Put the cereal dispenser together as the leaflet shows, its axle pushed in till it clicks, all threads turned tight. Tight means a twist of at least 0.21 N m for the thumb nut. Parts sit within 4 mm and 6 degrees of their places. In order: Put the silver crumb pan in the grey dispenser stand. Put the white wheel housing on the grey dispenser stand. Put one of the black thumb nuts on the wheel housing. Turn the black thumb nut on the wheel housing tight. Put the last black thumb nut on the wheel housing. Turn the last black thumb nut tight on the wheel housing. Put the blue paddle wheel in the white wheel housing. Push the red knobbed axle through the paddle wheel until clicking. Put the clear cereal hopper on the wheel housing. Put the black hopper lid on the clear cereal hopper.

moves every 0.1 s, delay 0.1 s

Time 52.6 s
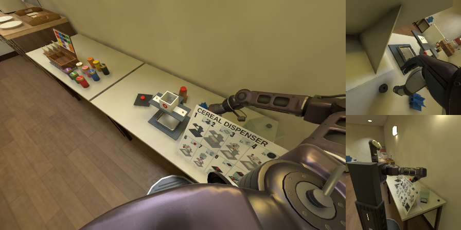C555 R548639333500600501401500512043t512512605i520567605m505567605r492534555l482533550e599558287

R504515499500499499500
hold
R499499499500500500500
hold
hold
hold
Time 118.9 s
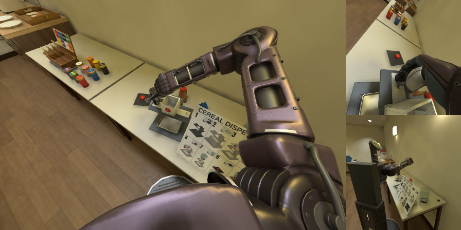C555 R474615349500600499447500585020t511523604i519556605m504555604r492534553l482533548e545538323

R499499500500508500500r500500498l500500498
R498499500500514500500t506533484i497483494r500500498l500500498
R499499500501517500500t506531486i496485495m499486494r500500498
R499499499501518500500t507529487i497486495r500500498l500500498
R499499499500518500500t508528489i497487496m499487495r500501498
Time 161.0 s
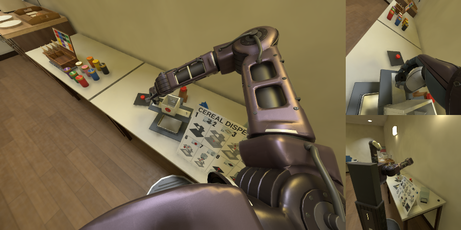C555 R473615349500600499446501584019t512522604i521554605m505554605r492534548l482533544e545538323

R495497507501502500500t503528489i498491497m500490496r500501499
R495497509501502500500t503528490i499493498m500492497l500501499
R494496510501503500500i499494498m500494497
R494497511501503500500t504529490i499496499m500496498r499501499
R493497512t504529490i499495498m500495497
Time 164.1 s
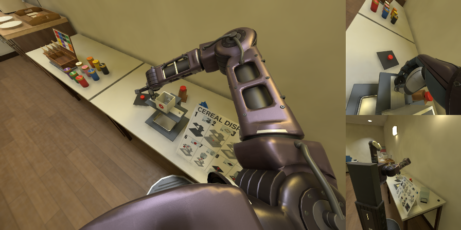C555 R467614360500600499464501593021t510514605i519547602m504548603r491536547l482535542e533540324

R491498508501502501500t505533490m501497498
R493498506t506532490
R495499504t507532491
R496500502t507531491i500501500
R497501500t507531491i499500500
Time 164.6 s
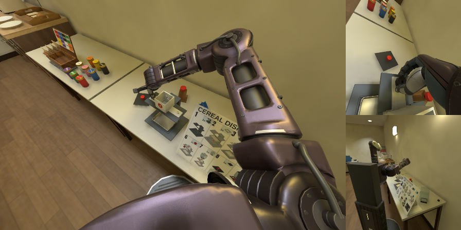C555 R466614361500600500466500594021t508515605i519547602m505550603r491536547l482535542e533540324

Rt507531490i499499499m499494497
Rt507533489i499496499m499491496
Rt507534487i499494497m499489495
R497500501t508536486i499492497m500487494
hold
R499500500
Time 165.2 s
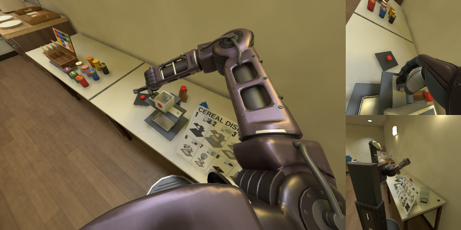C555 R467615360500600500466500594019t508518604i518548603m506552603r491536547l482535542e534540324

Rt507536486
hold
hold
R499500499
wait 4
Rt506534486i499491496m498485493
hold
hold
R498500500500501500500t505528491i499492497m497487494
Rt502511498i500497499m498495498
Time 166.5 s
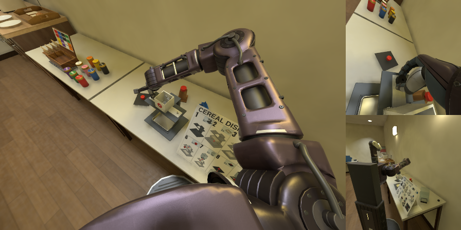C555 R467614360500600500466500594019t509519604i519549603m507553603r491536547l482535542e534540324

R497500500500500500500t500499500i500501500m500501500
R498500500500499500500t500497499i500503500m501503500
Rt501496499i500506500m501505500
R499500499t503494500i500512502m501510501r500500502l500499501
R501500498500496499500t504496500i501510502m500508501r500498505l500498504
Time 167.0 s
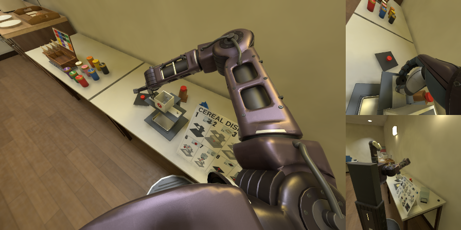C555 R467615360499600500466500594028t508514604i519553603m507556603r491536547l482535542e534540324

R503500497500491499500t503500501i501508502m499506502r500499503l500499503
R505499497500489500500i501504501r500498505l501499505
R505499497500490501500t501503500r500499504
R502499497500494500500r500499504l501499503
R500499498i500501500m499500500
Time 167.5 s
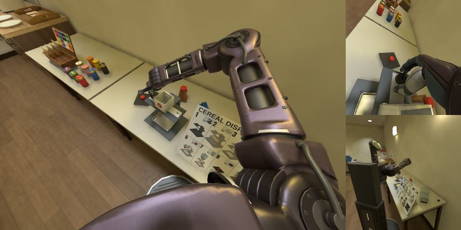C555 R468615359500600500453500588038t512514605i520563605m506564605r492534554l482533548e538540323

Rl500500502
Rr500500501l500500501
hold
Rt500512500i500488500m500488500
R498499500501501500500
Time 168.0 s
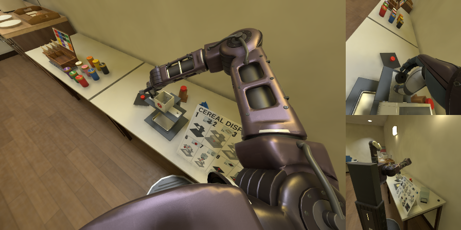C555 R469615359500600500452500588034t512516604i520562606m505562606r492534555l482533550e538540323

Rt500503500i500498500m500498500
R498499499500499500500t502514496i499495498m500495497r500500498l500500499
Rt504529489i498489496m500489494l500500498
R499499499500500500500t505536483i498483494m499483492r500500497l501500498
Ri498484494l501501498
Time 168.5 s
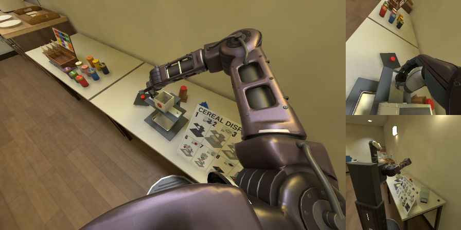C555 R468615359500600500452500588020t513523604i520555605m505556605r492534554l482533548e538540323

Rt504535483i498482493m499482492r500500498l501501498
R499498500501504500500r500500498
R499498500501511500500r500500498l500500498
R499499500500516500500i496483494m501484493r500500498l500500498
R499499500500519500500t504533485i496485495m501486494r500500498e488498500
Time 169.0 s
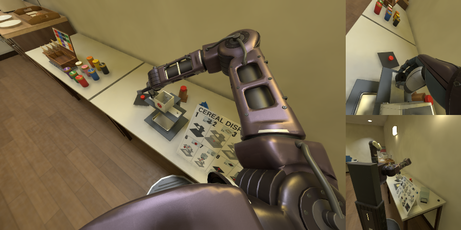C555 R468615359500600500464500593019t511523604i521554605m504554605r492534551l482534545e536540324

R499499500500519500500t505531486i497486495r500500498l500500498
R500499500500519500500t507529488i498487496m500486494r500501498
R500499500500519500500t509527489i498489496m500487494l500501499
R500499500501520500500t510525491i497490497m500487495l500501499
R501499500501520499500t511523492i497491497m500488495r500501499
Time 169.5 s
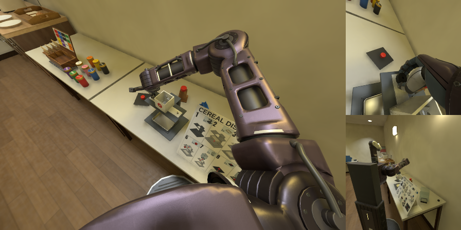C555 R468615359499600500496500600018t505524603i521553605m505556605r492535548l482534543e530541324

R501499500500520499500t513522493i497492497l500501499
R501499500500516500500t515521493i498493497m499488495
R502499499500509500500t517521494i498494498r499501499
Rt518521493m499489496e497496499
Rt517524491i498490497m499488495
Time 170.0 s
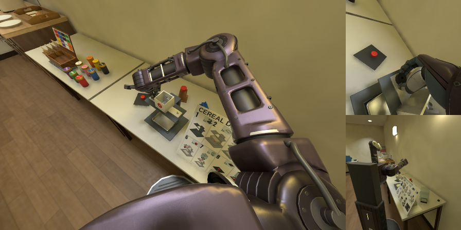C555 R468615360500600500516500599019t507523604i521554605m505554605r491536547l482535543e525542323

Rt515526490i497488496
Rt515527489i497487495
R498499500500503500500
R498499500500506500500
R498499499500508500500t516528488i497487495m500489495
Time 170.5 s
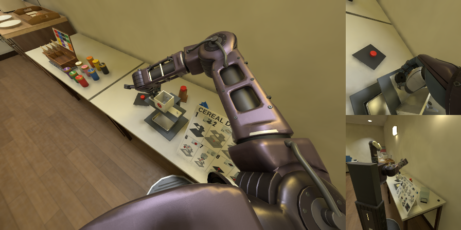C555 R468615360500600500520500598019t507523604i520554605m505554604r491536547l482535543e524541323

R498499499500508500500
Rt518528488
R498499499500503500500
hold
hold
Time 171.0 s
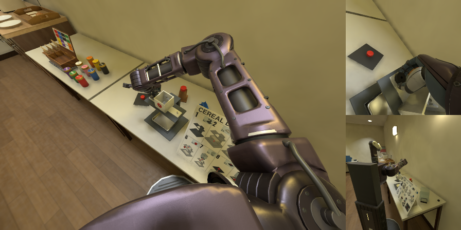C555 R469615360500600500526500596019t507523604i520555605m506554604r491536547l482535543e523542323

Rt511515496i498493498m499494498
R498499499500502500500t499500500i500499500m500499500
R498499499500501500500t500498500i500502500m500502500
R497499499500499500500t501496500i500504500m500504500
Rt504490500i500510500m500510500r500500501l500500501
R499498499500501500500t507490500i500510500m500511500r501497503l501497503
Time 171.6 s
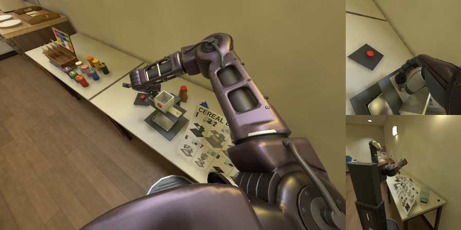C555 R468614360500600500526500597028t506518604i520559605m506559605r491536547l482535543e523542323

R500494499t506494500i500505500m500507500r500498505l500499504
R500487499t504499500m500502500r500499503l501498505
R500479498r500500502e501481497
R500473498r500501503l501499503e499473495
R499465499e500472494
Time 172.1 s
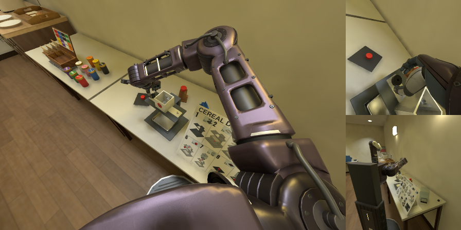C555 R468607360500600500527500596039t512513604i520565605m506565605r492534552l482533548e523535322

R499461499r500501503e501471493
R499465499r500500502l500500501e500472492
R499474498e500478493
R499485498
hold
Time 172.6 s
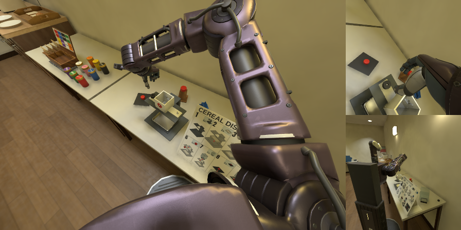C555 R468592360500600500527500596039t512513604i520564605m506565605r492534555l482533550e523524319

hold
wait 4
R498500499
hold
R499499499
hold
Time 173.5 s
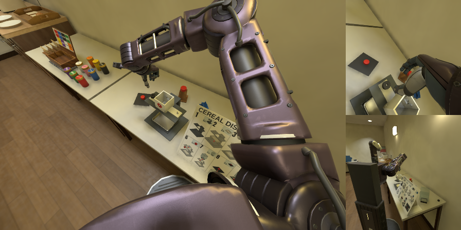C555 R468592360500600500527500596039t512513604i520564605m506565605r492534555l482533550e523524319

hold
B497500501
B488499504
B475498508
B462496511
B451495515
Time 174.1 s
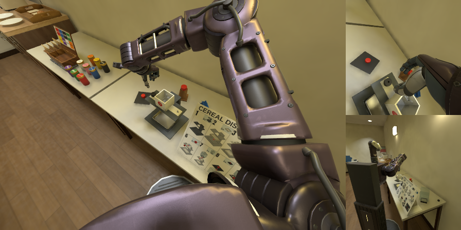C556 R468593359500600500527500596039t512513604i520564605m506565605r492534555l482533550e525523315

B443494517
B440494518
B438494519
B440494519
B444495517
